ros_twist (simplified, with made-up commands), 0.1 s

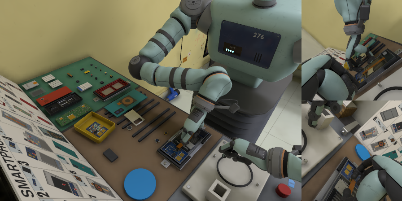R 430 21 39, 2 0 -100, 100 -5 2, 13, tips 15 21 90, 14 57 91, 6 36 62. L 437 135 80, 2 -44 -90, -16 88 -44, 0, tips 18 -37 67, 15 -40 105, 5 -37 62. Base. Camera 804 197 537, -56 -52 -64, -69 73 1

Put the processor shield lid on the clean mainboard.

right_twist: {linear: {x: -0.006, y: 0.000, z: 0.003}, angular: {x: 0.01, y: 0.01, z: -0.04}}
right_gripper: {position: 0.013}
right_thumb: {thumb_x: 0.000, thumb_y: 0.000, thumb_z: 0.000}
right_index: {index_x: 0.000, index_y: 0.000, index_z: 0.000}
right_middle: {middle_x: 0.000, middle_y: 0.000, middle_z: 0.000}
left_twist: {linear: {x: 0.000, y: 0.000, z: 0.000}, angular: {x: 0.00, y: 0.00, z: 0.00}}
left_gripper: {position: 0.000}
left_thumb: {thumb_x: 0.000, thumb_y: 0.000, thumb_z: 0.000}
left_index: {index_x: 0.000, index_y: 0.000, index_z: 0.000}
left_middle: {middle_x: 0.000, middle_y: 0.000, middle_z: 0.000}
cmd_vel: {linear: {x: 0.000, y: 0.000}, angular: {z: 0.00}}
